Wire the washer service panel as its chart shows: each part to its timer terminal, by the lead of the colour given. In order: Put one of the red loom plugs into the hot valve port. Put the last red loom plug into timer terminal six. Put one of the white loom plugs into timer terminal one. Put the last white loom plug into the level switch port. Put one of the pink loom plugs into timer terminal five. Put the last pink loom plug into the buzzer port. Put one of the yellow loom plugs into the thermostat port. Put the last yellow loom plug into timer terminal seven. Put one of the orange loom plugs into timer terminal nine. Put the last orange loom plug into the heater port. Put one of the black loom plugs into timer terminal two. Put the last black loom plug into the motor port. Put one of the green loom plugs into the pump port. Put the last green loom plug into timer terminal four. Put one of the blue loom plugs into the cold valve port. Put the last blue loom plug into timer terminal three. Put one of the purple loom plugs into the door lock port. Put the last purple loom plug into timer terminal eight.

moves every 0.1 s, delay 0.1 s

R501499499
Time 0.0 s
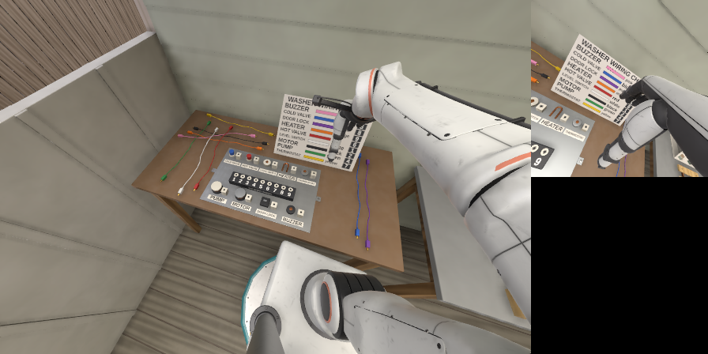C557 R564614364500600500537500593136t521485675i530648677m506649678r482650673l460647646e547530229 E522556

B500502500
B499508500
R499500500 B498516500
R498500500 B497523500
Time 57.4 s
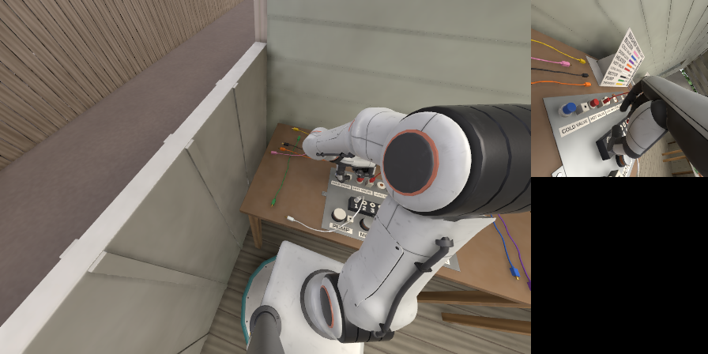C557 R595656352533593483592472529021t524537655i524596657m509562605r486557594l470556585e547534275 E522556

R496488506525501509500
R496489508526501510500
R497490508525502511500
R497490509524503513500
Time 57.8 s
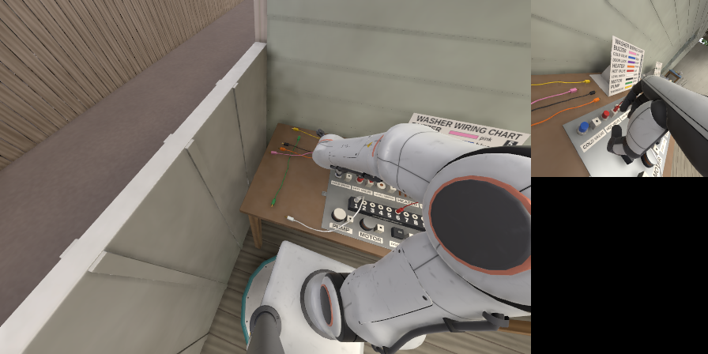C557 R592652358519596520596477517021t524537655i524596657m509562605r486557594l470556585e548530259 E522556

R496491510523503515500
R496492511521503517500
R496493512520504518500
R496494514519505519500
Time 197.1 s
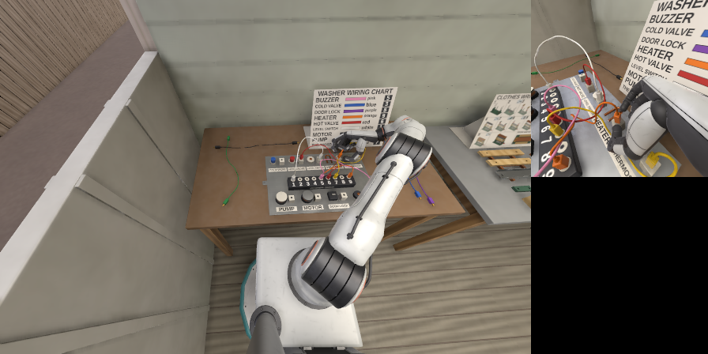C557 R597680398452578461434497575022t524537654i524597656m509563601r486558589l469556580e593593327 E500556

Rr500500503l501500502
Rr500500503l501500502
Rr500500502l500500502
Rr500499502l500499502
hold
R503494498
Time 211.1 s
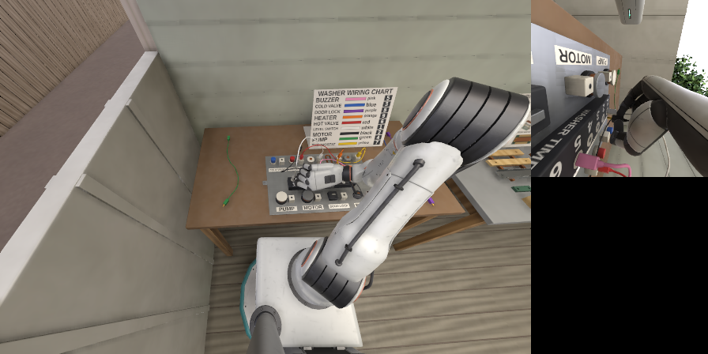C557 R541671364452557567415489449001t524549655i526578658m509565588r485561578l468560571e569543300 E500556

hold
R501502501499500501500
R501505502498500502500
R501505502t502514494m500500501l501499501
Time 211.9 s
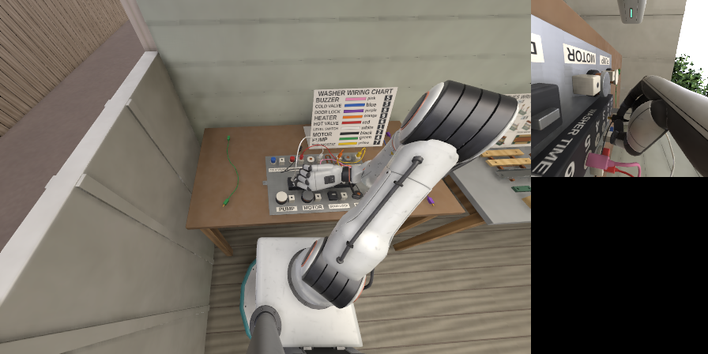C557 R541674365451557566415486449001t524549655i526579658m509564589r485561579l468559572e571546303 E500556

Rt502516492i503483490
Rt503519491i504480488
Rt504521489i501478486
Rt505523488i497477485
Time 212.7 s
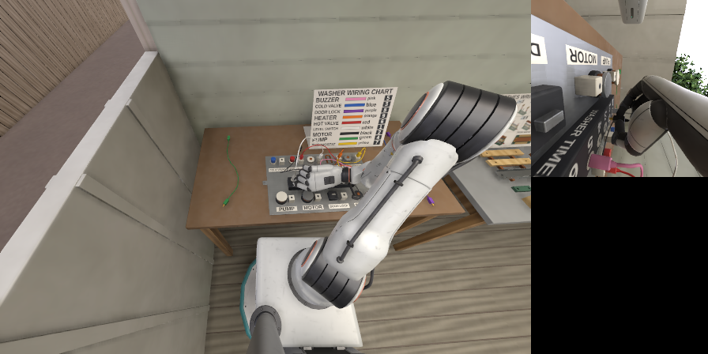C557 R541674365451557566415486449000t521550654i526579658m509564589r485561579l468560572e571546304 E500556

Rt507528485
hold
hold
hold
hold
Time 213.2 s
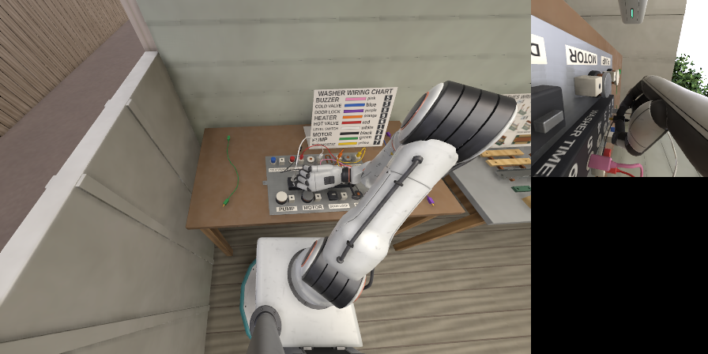C557 R541674365451557566415486450000t521550654i527579658m509564589r485561579l468560572e571546304 E500556

hold
R500504501
R501508502
R502510503
R502509504
R501507503
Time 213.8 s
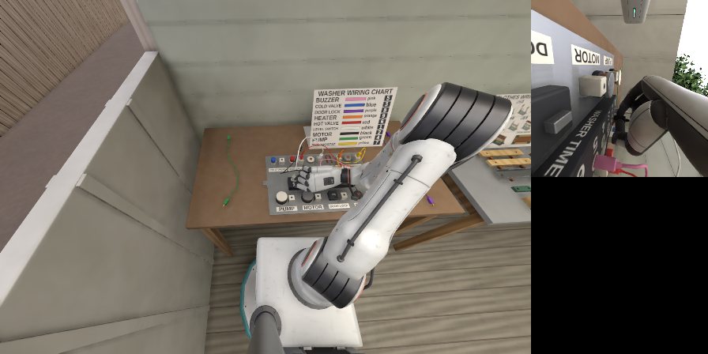C557 R541676365451557566415486450000t521551654i527579658m509564589r485561579l468560572e573548305 E500556

R501506503
hold
hold
R501501501
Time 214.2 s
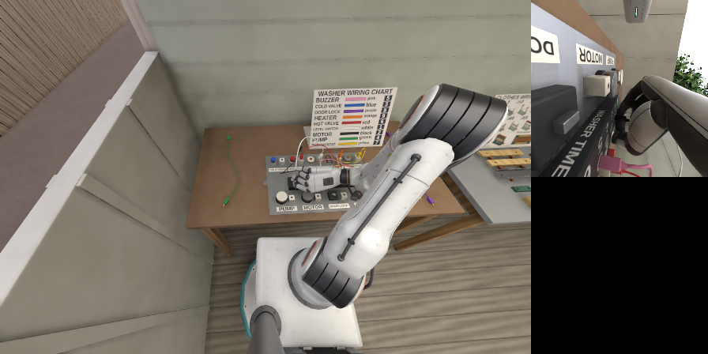C557 R541678366451557566415486450000t521551654i526580658m509564589r485561579l468560572e573549307 E500556

R500499500
R500498500
hold
R501498500
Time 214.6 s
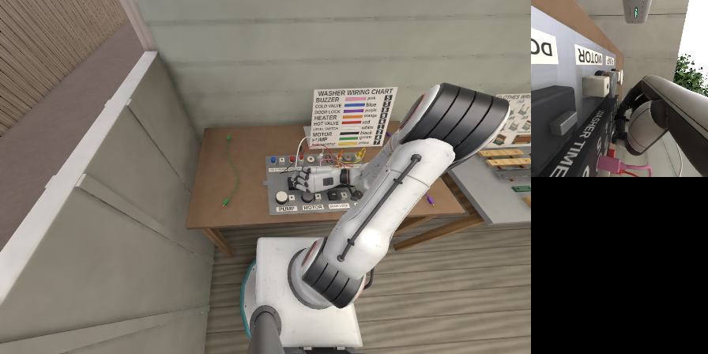C557 R541677365452557566415486450000t521551654i527579658m509564589r485561579l468560572e573548305 E500556

hold
hold
Rt506524487i505475482m500499501r500500501l501499501
Rt504509495i501491491m500498507r500500504l501498505
Rt503493500i499510497m499501510r500497511l501497509
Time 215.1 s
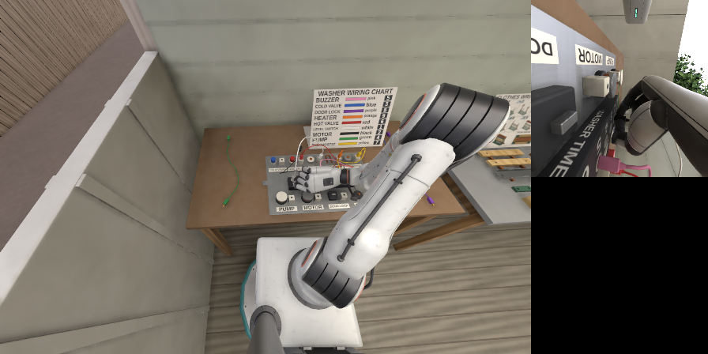C557 R541677365451557566415486449000t522551654i526579658m509564589r486561579l469559572e573548305 E500556

R500499500t502486502i498517499m499499513r500496511l501498507
Rt501483503i498518500r500498508
Rt500491501i499509501m500498506r500499504l501500502
Rt500498499i500501500m500500502r500500503l500500502
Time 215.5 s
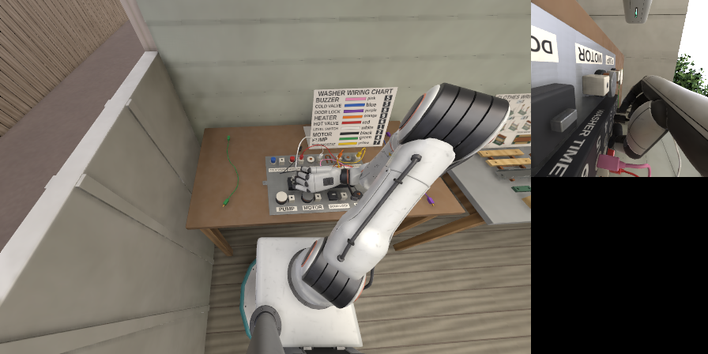C557 R541677365451557566415486449020t524538656i524596656m508562603r486557591l469556581e573548306 E500556

Rl500500502
Rt500501499l501500502
hold
Rl501499501
Rl500499501
hold
R503495496t500505500i500495500
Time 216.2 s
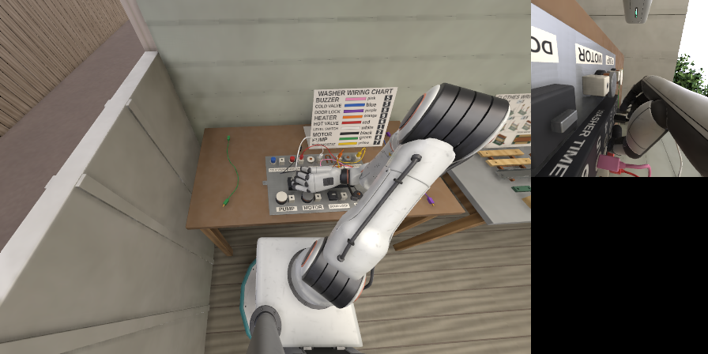C557 R541677365451557566415486449022t524536654i524597656m509562605r486557594l470555584e573548306 E500556

R507487490499500500500t501511500i501489500
R510477486500499499500t500511500i501488500
R510469486503496497500t500508500i501488500
R505467491507492492500t500505500i501495500
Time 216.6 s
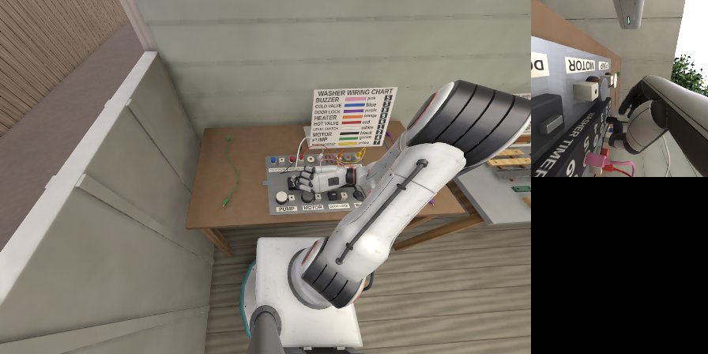C557 R545670361451557566415488448005t524547655i525586657m509562605r486557594l469555584e571544300 E500556

R500467499511486488500t500504500i500495500
R496470505513482485500t500496499i500497499r500500499
R496471507514481484500t501505496i502488495m500500497r500500497l501501498
R496472507514481484500t500503500i500499500m500500501r500500499l501500500
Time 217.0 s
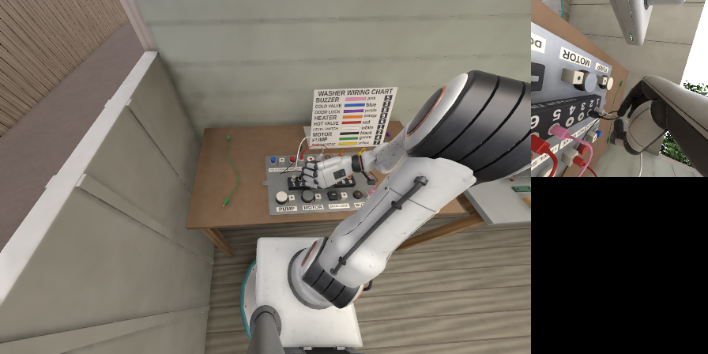C557 R545656361448556565428514432001t524549654i526580656m509562605r486557594l469555584e560535288 E500556

R496473507513481484500t501507499i502495498m499500500r500500499l501500499
R496474507513481485500t501513495i502490494m499500497r500501496l500501497
R496474507512480485500t499500501i499503501m500500501r500500501l500500501
R496474508512480485500i499506503
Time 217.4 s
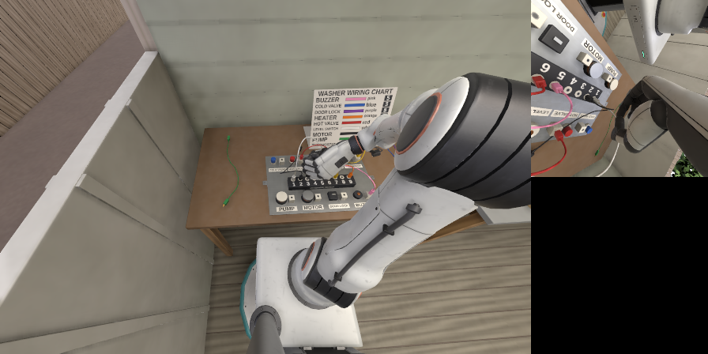C557 R543645364443556561457543420000t525557652i528573653m508562602r486558591l470556582e550531278 E500556

R495474508512480485500t499496502i499506503
R494476509512480485500t500498501
R493478512511480485500
R492480514510479486500i499500500
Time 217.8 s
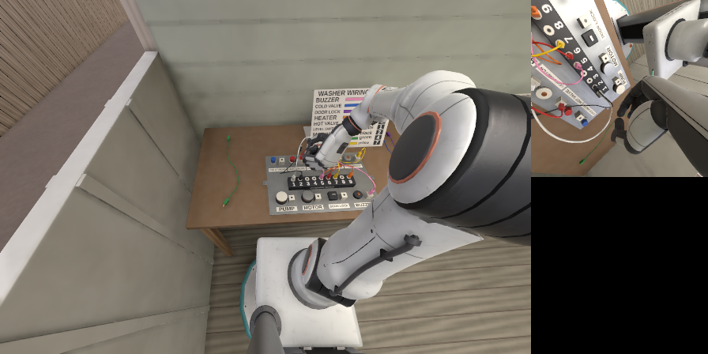C557 R540634368439559552496564423000t524554654i526580657m509562605r486557594l470555584e544529270 E500556

R491481515510479486500
R490483517509479486500
R489485520508478486500i501500500
R487489522507478487500
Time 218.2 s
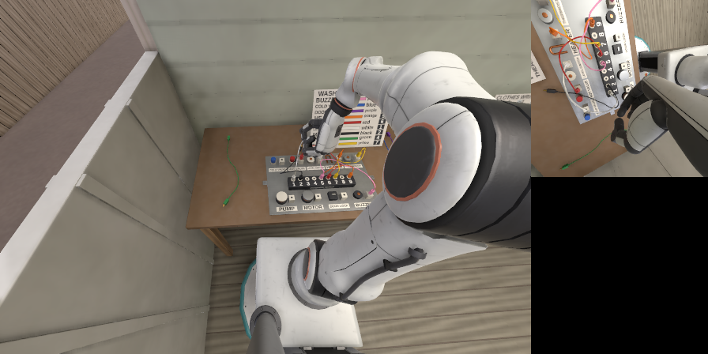C557 R536626374437567540535570438000t524553654i526580657m509562605r486557594l470555584e542529268 E500556

R486492523507477487500m499500500
R485494523507477486500
R485496523506477486500i499500500m501500500
R484497523505477486500m501500500
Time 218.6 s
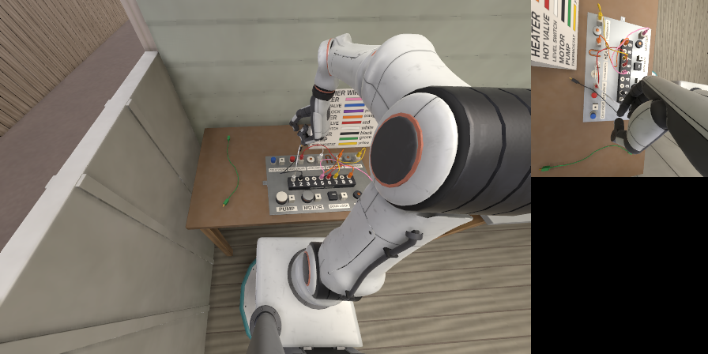C557 R530624384441577524568564463000t524553654i527580657m508562605r486557594l470555584e541530274 E500556

R484498524505478486500
R484498525506478486500
R485498525506478485500
R488498525505478485500
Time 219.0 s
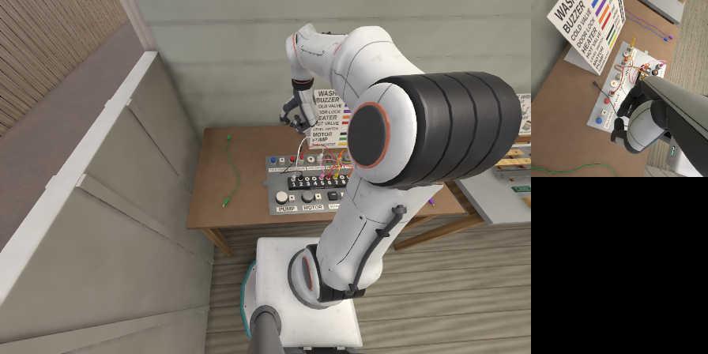C557 R524623394453588510588548495000t524553654i526580657m509561605r486557594l470555584e538531282 E500556

R493499526504478484500
R502503523503480482500
R512510516501481481500
R518517511498481481500
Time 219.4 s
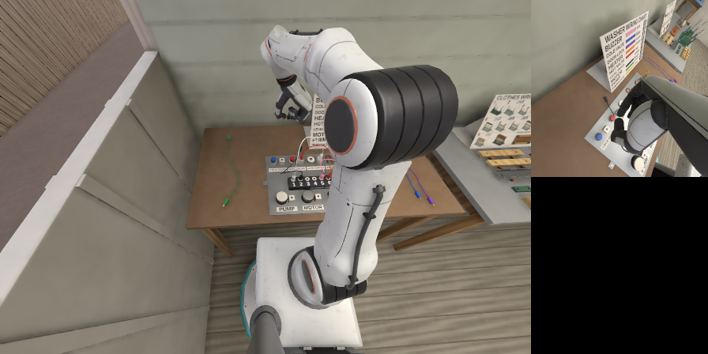C557 R523625405476597501593523527000t524553654i526580657m509561605r486557594l470555584e533534290 E500556

R519522509496482481500
R517525507494482481500
R515527506493482481500
R515528505493482481500
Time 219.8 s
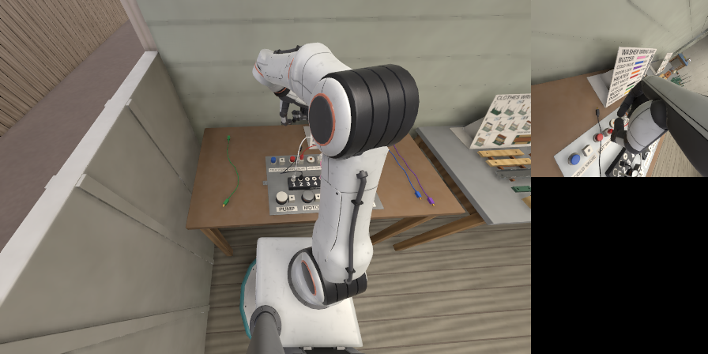C557 R531633408502600491586503550000t524553654i526580657m509561605r486557594l470555584e530537297 E500556

R515529505492482481500
R516530505490482481500
R516532505489482482500
R517533505489482483500
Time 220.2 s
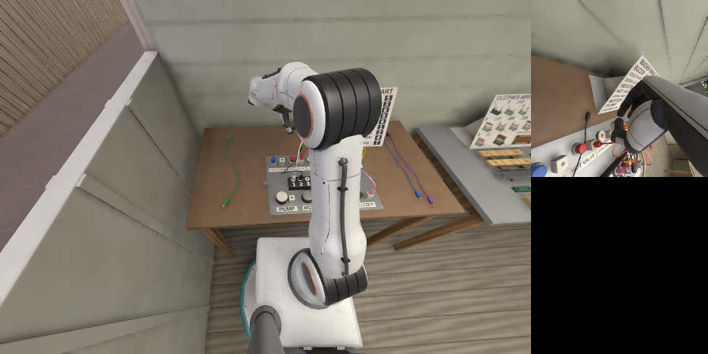C557 R540647411537591482564489576000t524553654i526580657m509561605r486557594l470555584e526542305 E500556

R518535504489482482500
R519537505488483482500
R521539505487483483500
R522540505488485485500
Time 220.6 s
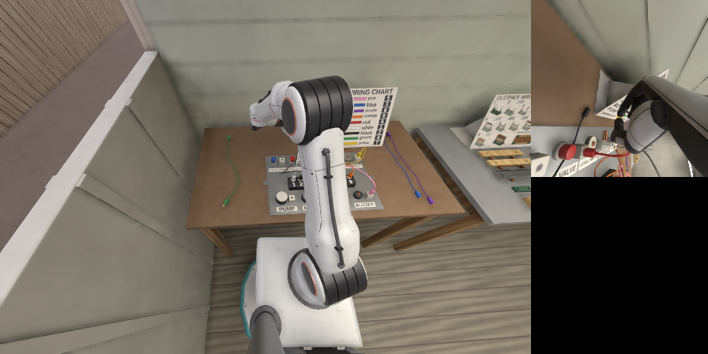C557 R547660414562576480541490590000t524553654i526580657m509561605r486557594l470555584e523549315 E500556

R521539504490488488500
R519534502493492492500
R516529500497496496500
R510519499
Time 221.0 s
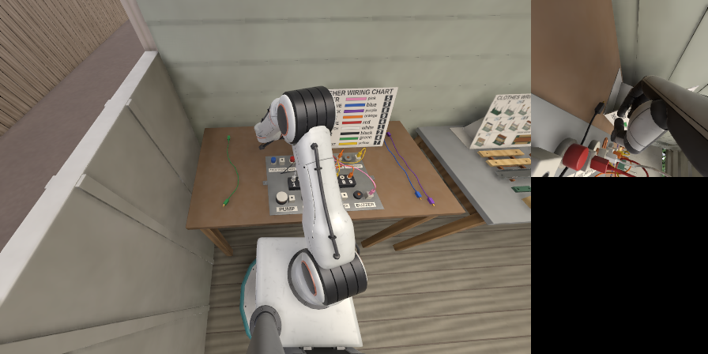C557 R557677417579559482522500598000t524553654i526580657m509561605r486557594l470555585e521559325 E500556

R505508499
R502501498500500501500
hold
R501499499
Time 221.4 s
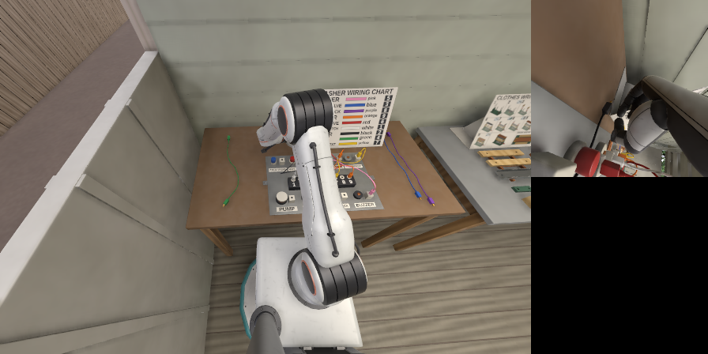C557 R558681417579558482522500598000t524553654i526580657m509561605r486557594l470555584e522562327 E500556

R501503499
R502511499
R502516499
R501515499
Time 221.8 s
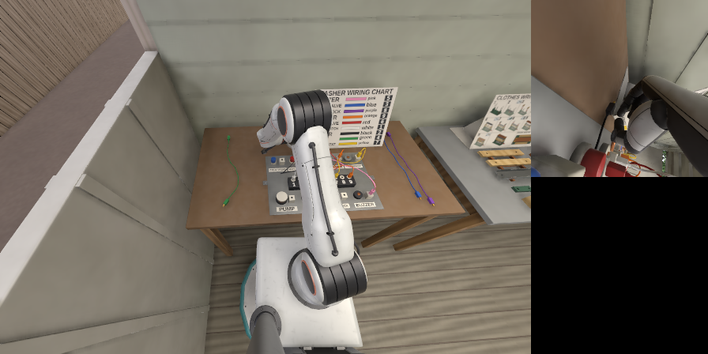C557 R559684417579559482522500598000t524553654i526580657m509561605r486557594l470555585e522563328 E500556

R496510501
R488504505
R482501507
R480501508
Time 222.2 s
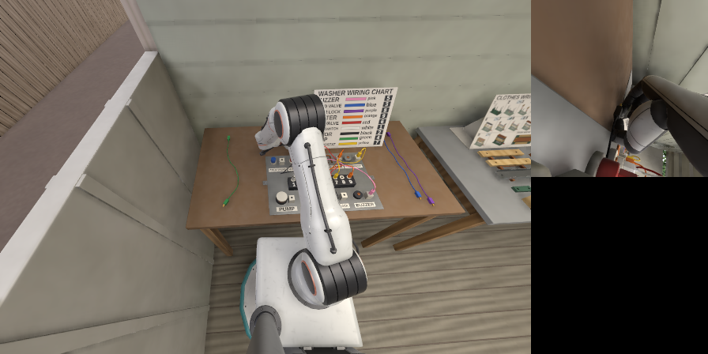C557 R555688418579559482522500598000t524553654i526580657m509561605r486557594l470555585e520567331 E500556

R480501508
R480501508
R480501507
R481501507t501501500i500499500
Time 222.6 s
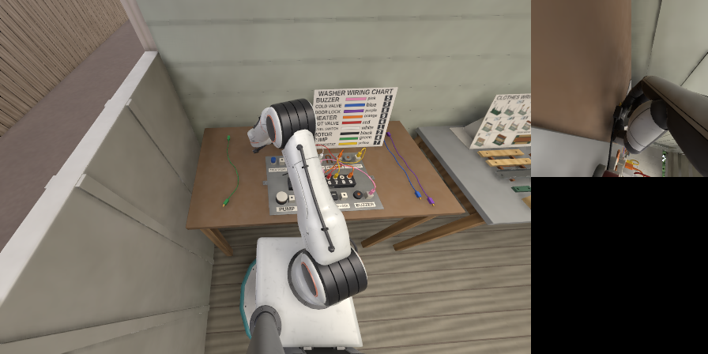C557 R547687422579559482522500598000t524553654i526580657m509561605r486557594l470555584e516570332 E500556

R486498505
R497492501
R504490498
hold
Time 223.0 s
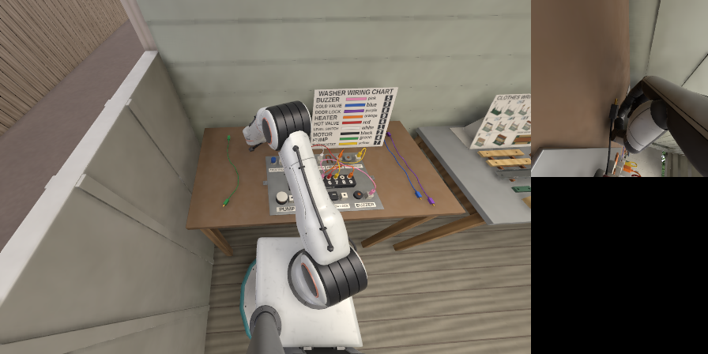C557 R543686424579558482522500598000t525554654i526580657m509561605r486557594l470555585e513572332 E500556

R501498498t500499500
hold
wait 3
R502499499
hold
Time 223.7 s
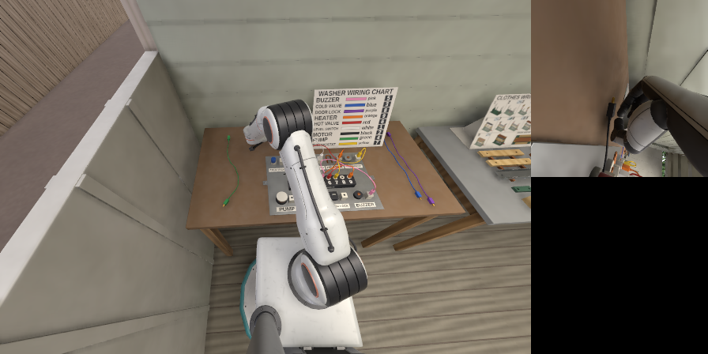C557 R543685424579559482522500598000t525553654i526580657m509561605r486557594l470555585e514571331 E500556

hold
hold
R500488499t499494500i499506500
R500478499501501501500t500489500i499511500
